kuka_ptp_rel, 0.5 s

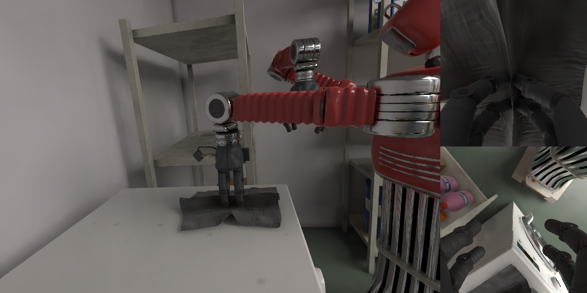R joints 140 45 -100 127 -56 90 136, 362 -158 1007, 0 -1 -100, -54 84 -1, 76, tips 18 -46 146, 18 46 147, -18 46 147, -18 -46 147. L joints 104 -3 -90 44 -87 93 -65, 659 -23 869, 0 0 -100, -37 -93 0, 0, tips 18 5 147, 18 -10 147, -18 -7 147, -18 8 147. Torso joints 295. Camera 790 500 1130, -20 -96 -21, -97 22 -9

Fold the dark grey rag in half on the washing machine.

R: PTP_REL {A1 -0.02, A2 0.08, A3 -0.02, A4 0.01, A5 -0.03, A6 0.04, A7 -0.06}
R: GRIP(75.9)
L: PTP_REL {A1 3.01, A2 -0.84, A3 1.22, A4 -2.09, A5 1.21, A6 2.99, A7 -1.02}
